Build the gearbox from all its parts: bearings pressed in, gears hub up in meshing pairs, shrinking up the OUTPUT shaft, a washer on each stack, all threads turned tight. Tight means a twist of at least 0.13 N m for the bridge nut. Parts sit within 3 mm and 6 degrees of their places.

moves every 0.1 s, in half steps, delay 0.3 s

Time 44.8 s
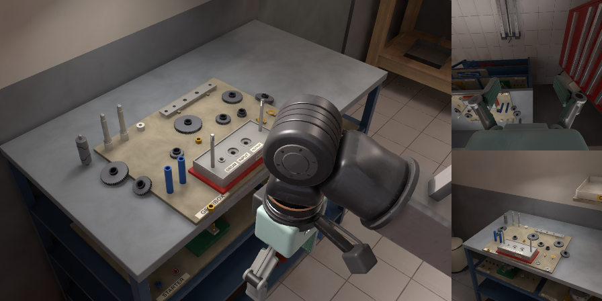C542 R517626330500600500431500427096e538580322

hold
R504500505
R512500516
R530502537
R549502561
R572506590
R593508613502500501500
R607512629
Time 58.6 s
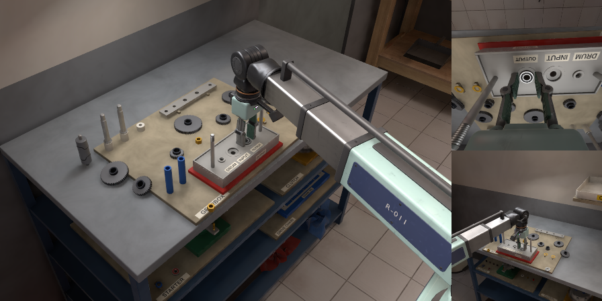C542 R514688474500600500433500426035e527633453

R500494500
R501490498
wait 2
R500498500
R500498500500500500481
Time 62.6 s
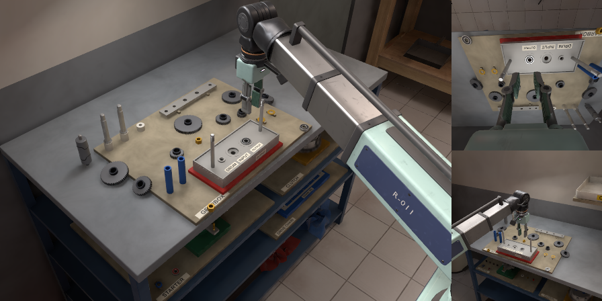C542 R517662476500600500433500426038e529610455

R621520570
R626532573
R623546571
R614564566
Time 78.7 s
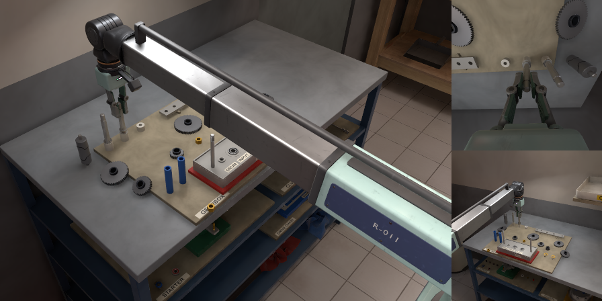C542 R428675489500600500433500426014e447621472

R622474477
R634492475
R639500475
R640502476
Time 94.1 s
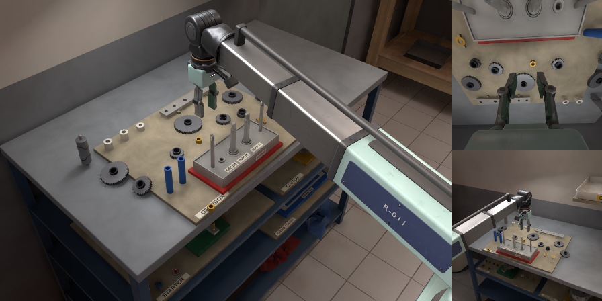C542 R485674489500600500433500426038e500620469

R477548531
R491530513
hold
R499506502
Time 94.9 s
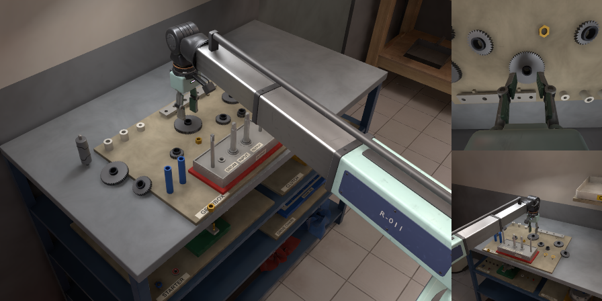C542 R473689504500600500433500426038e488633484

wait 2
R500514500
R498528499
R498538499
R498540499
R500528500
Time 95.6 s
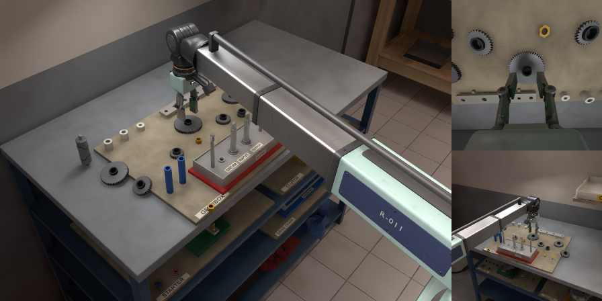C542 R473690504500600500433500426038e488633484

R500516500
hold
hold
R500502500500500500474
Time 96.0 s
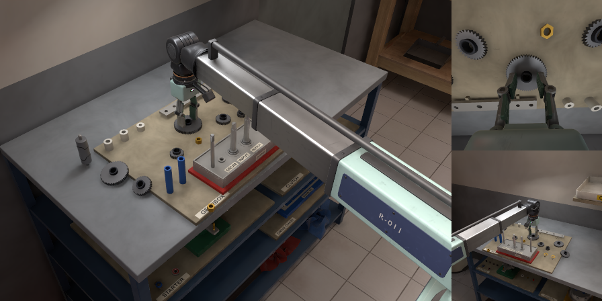C542 R473695504500600500433500426038e488638484

R500500500
hold
hold
hold
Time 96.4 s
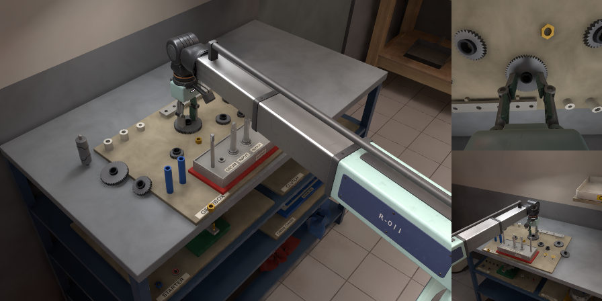C542 R473696504500600500433500426031e488639484

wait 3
R500488500
R501470498
R505438496
R512408491
R528382481
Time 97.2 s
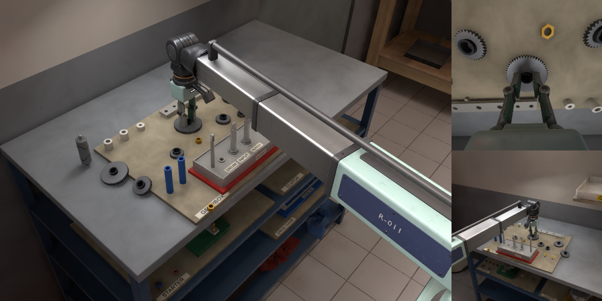C542 R473695504500600500433500426022e488639484

R547374468
R568380450
R584394437
R600416425
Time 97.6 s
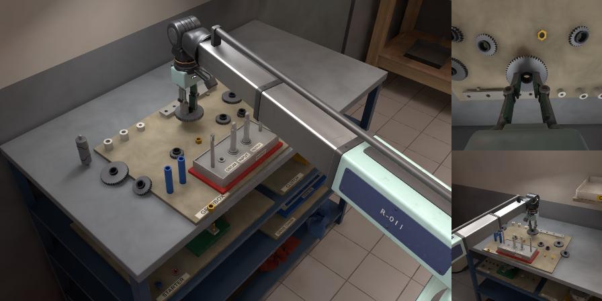C542 R475681503500600500433500426022e489628483

R610432419
R615442414
R616450415
R610460419
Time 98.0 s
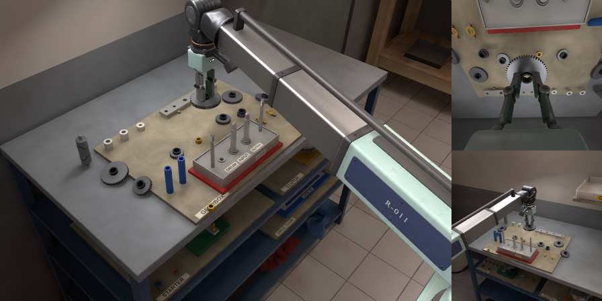C542 R489665493500600500433500426022e501613474

R596474427
R569496449
R540514472
R516516488
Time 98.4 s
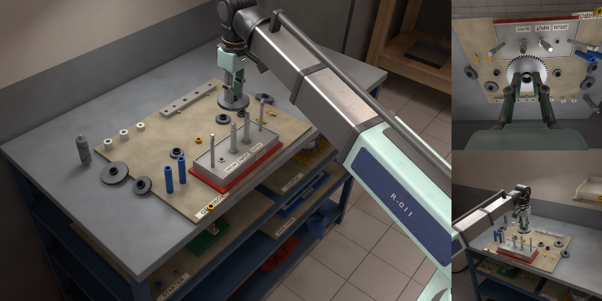C542 R507657479499600500433500426022e519606460

hold
R501502498
hold
hold
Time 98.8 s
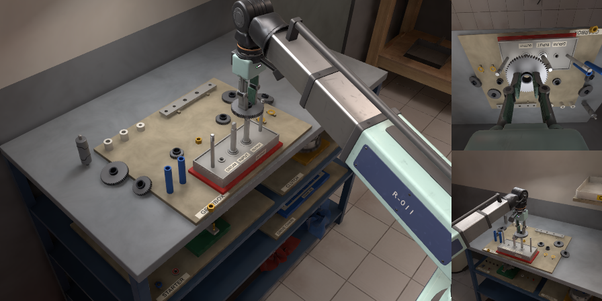C542 R514659474500600500433500426022e527607453

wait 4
R502506501
R502516501
R502526501
R502534501
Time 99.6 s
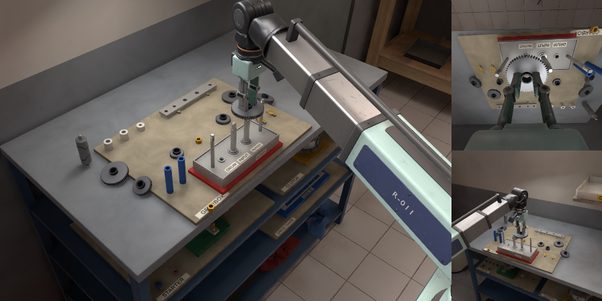C542 R514659474500600500433500426022e527608453

R500544500
R500558500
R500568500
R500572500
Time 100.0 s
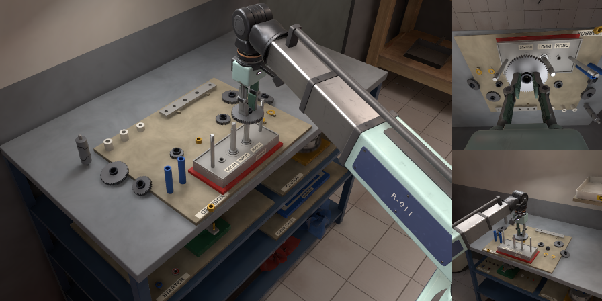C542 R514664474500600500433500426022e527611453

R500572500
R500566500
R500552500
R500534500
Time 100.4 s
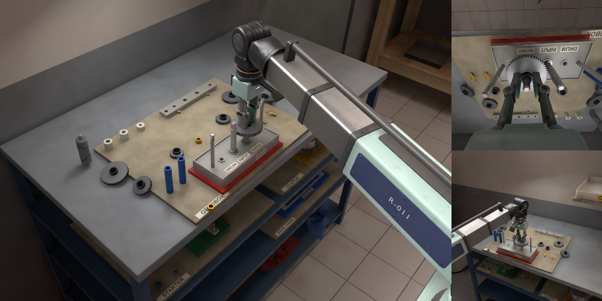C542 R514675474500600500433500426022e527620453

hold
hold
hold
hold
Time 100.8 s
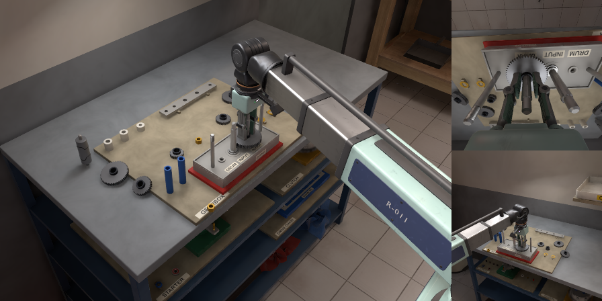C542 R514684474500600500433500426022e527628453

R500500500500500500513
hold
hold
hold
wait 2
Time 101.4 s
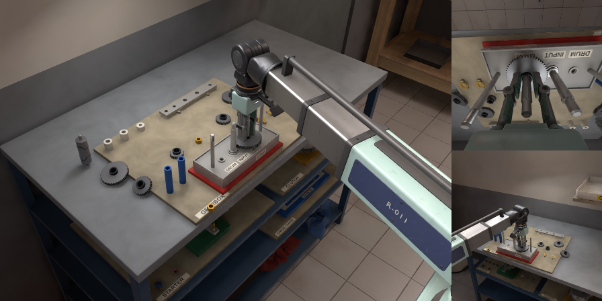C542 R514684474500600500433500426029e527629453

R501494498
R501484498
R500462500
R500436500
R499408502
R501384503
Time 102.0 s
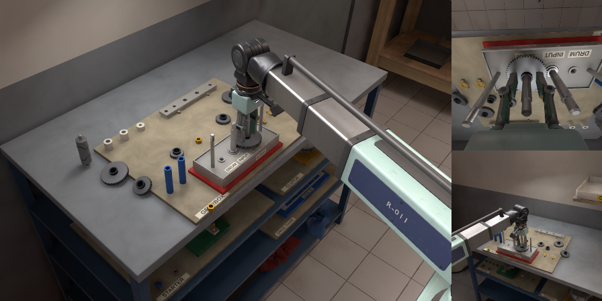C542 R514683474500600500433500426036e527628453

R500390525500496500503
R500422559500486500500
R499470595500476500500
R498516617500466500500
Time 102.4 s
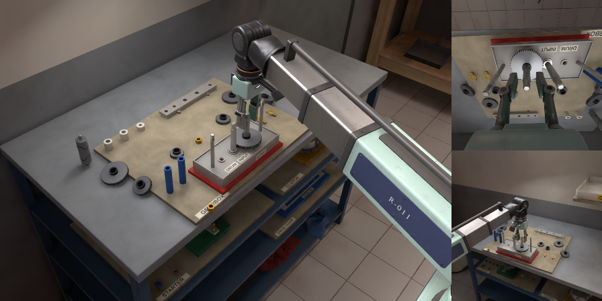C542 R514671474500600500433500426036e527617453

R499544624500460500500
R498560626500456500500
R499568624500458500500
R498576622500460500500
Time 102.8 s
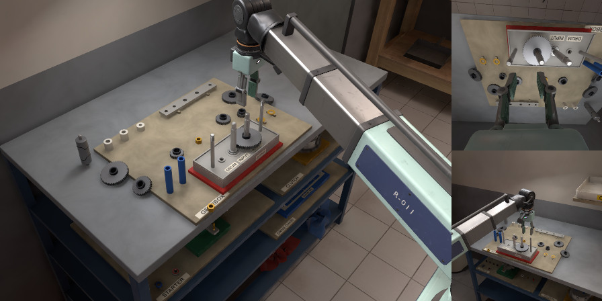C542 R514662486500600500441500419039e526610465

R498584604500468500500
R499592577502480501500
R499584547502490501500
R500566525
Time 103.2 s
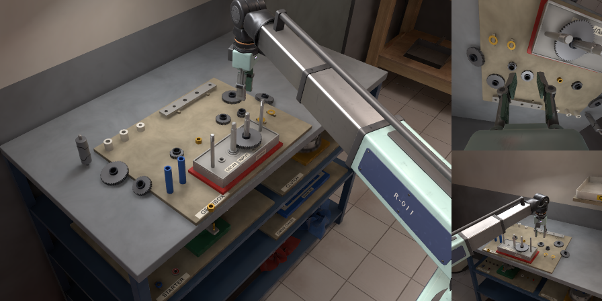C542 R513672507500600499462499408039e525619485

R501542512
R501522503
hold
hold
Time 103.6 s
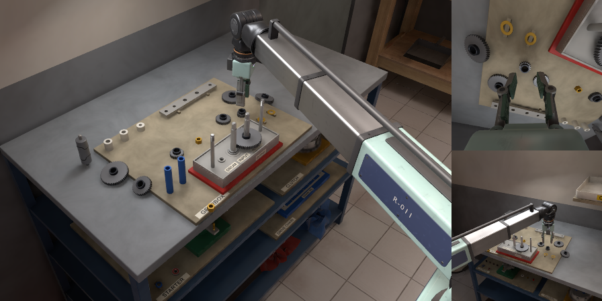C542 R513686517499600500470499405039e524630494

R500502500
hold
hold
hold
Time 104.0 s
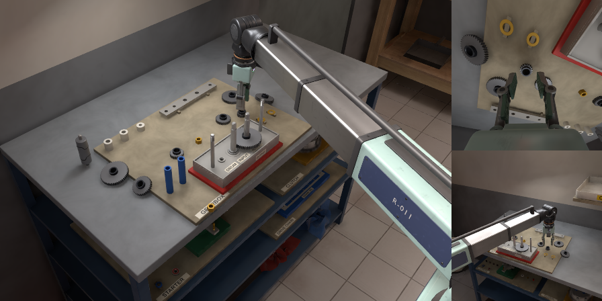C542 R513689517499600500470500405039e525633495

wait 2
R499514502
R499526502
R497538501
R497540501
R500530500
R500516500
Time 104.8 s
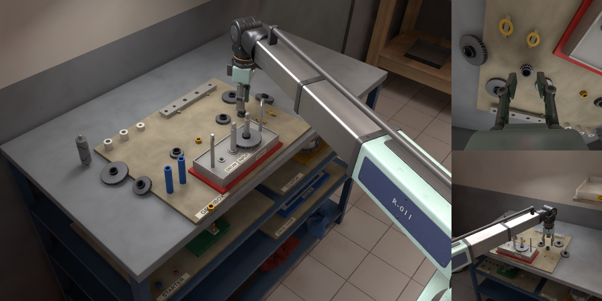C542 R513691517499600500470500405039e524634495

hold
hold
R500500500500500500473
hold
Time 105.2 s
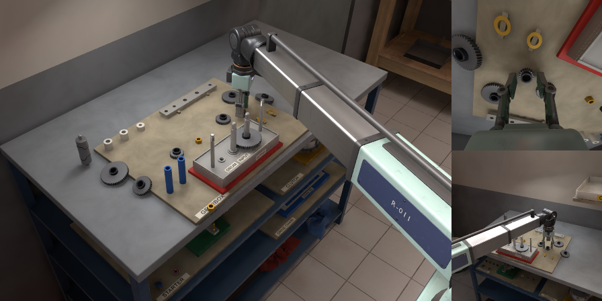C542 R513696517499600500470500405039e524639495

hold
hold
hold
hold
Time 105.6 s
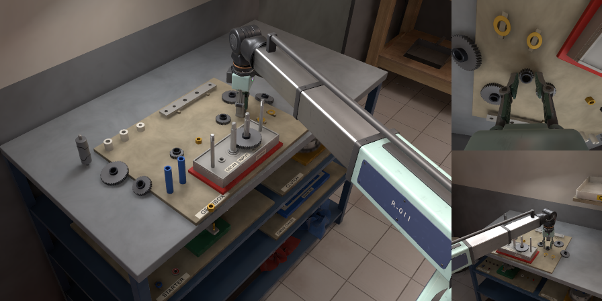C542 R513696517499600500470500405024e524639495

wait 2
R500490500
R500476500
R499450497
R499426490
R497402476
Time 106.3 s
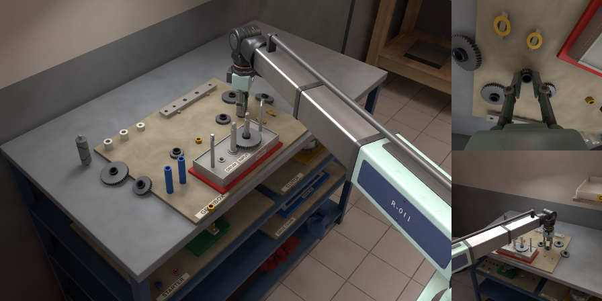C542 R513696517499600500470500405022e524639495

R493388458
R490388435500510500500
R487396415500518500500
R484414396498528499500
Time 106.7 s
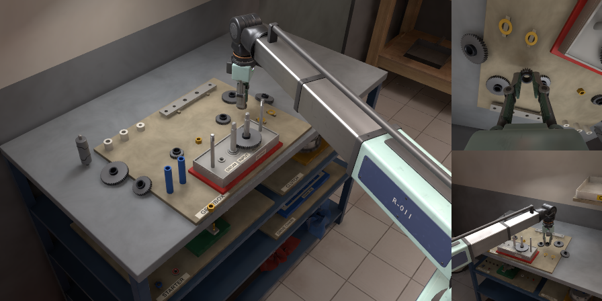C542 R513686516499600500470500405022e524630494

R482430383498534499500
R481446376500538500500
R479454370500538500500
R480456369500536500500
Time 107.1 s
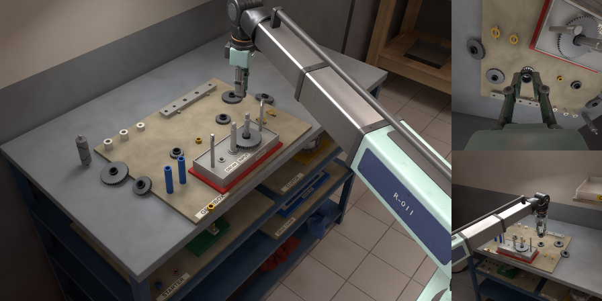C542 R511668504499600500463500407022e523615482

R480460369497534501500
R482472381497528501500
R485486398497522501500
R488506430
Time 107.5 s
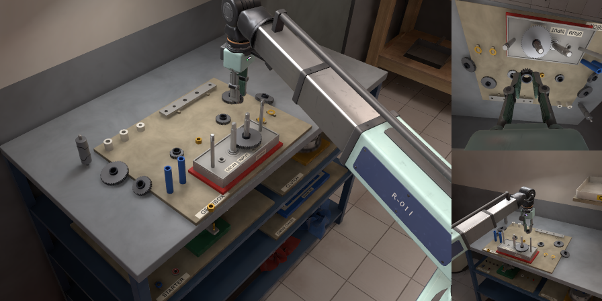C542 R508660484500600501444500417022e521608462

R494516460500506500500
R497518485
hold
hold
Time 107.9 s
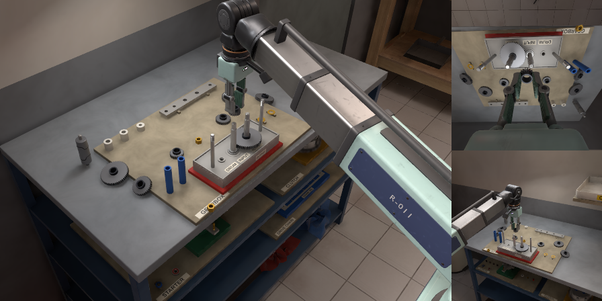C542 R505657466499600500434500425022e520606447

hold
hold
hold
hold
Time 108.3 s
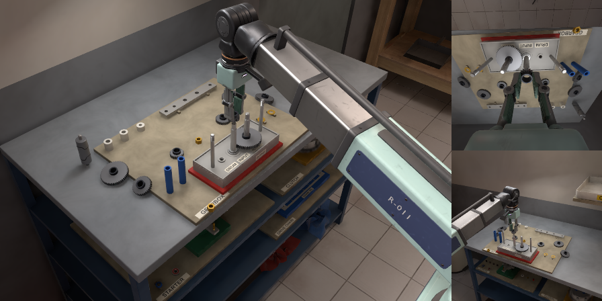C542 R505659464499600500433500426022e519608445

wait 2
R501504498500490500500
R501508498500482500500
R501518498500474500500
R502526501500474500500
R502540501
R500552500500490500500
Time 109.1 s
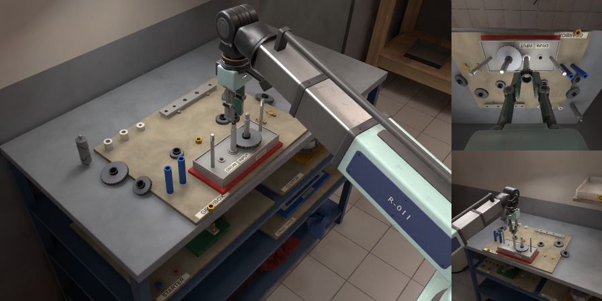C542 R505660464499600500437500422022e520608445

R500566500
R498578499
R500584500
R500582500
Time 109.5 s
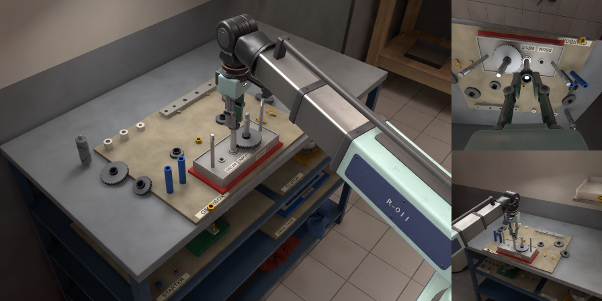C542 R505667464500600500445500416022e520613445

R500564500
R500544500
R500524500
hold
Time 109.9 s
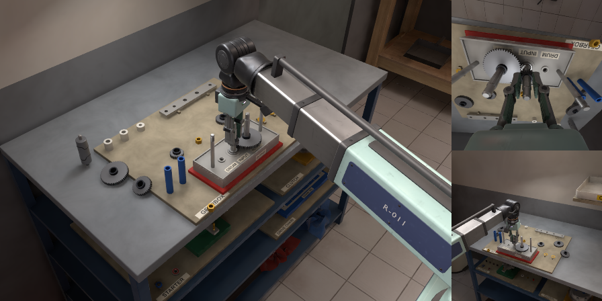C542 R505680464500600500446500416022e520624444

hold
hold
R500500500500500500514
hold
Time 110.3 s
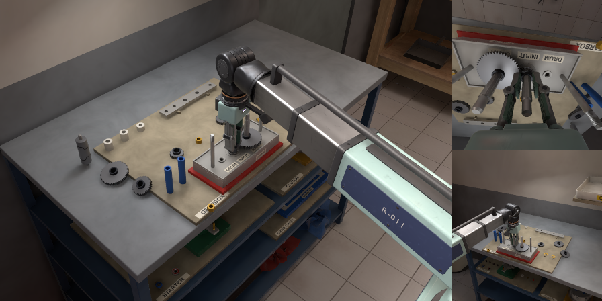C542 R505684464500600500446500416022e520629444

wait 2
R500498500
R500490500
R500476500
R500448500
